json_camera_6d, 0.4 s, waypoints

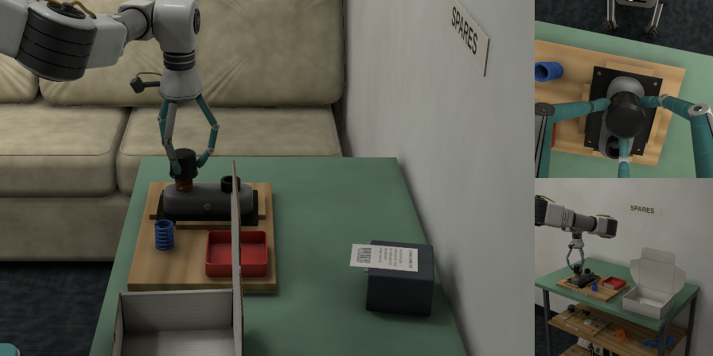R -167 -28 1740, -1 90 44, 31 -42 85, 46, tips 0 -28 197, 27 15 198, -26 15 198. Base. Camera 862, 1 -90 -44
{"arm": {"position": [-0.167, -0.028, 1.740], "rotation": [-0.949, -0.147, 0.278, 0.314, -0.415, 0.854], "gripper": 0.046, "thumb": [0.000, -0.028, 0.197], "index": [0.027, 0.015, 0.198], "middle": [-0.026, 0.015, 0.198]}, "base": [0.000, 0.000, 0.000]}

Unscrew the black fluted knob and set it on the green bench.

{"arm": {"position": [-0.166, -0.029, 1.741], "rotation": [-0.733, 0.289, -0.616, -0.680, -0.326, 0.657], "gripper": 0.031, "thumb": [0.000, 0.004, 0.186], "index": [-0.020, -0.010, 0.177], "middle": [0.020, -0.010, 0.176]}, "base": [0.000, 0.000, 0.000]}
